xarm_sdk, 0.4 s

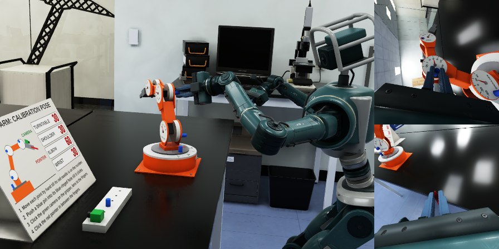R 469 -206 129, 57 58 -58, 71 -70 0, 11. L 568 278 262, 95 -16 -29, -24 25 -94, 12. Base. Camera -90 1782 546, 37 -90 -24, -92 -39 4
right.set_servo_cartesian([469.1, -206.1, 129.2, 179.5, -54.6, 46.0])
right.set_gripper_position(81)
left.set_servo_cartesian([567.9, 278.3, 261.9, -107.0, 11.5, -102.9])
left.set_gripper_position(94)
base.move(0.0, 0.0, 0.0)

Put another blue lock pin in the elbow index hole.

right.set_servo_cartesian([469.1, -206.1, 129.3, 179.5, -54.6, 46.0])
right.set_gripper_position(3)
left.set_servo_cartesian([567.9, 278.3, 261.9, -107.0, 11.5, -102.8])
left.set_gripper_position(199)
base.move(-0.1, 0.1, 0.0)
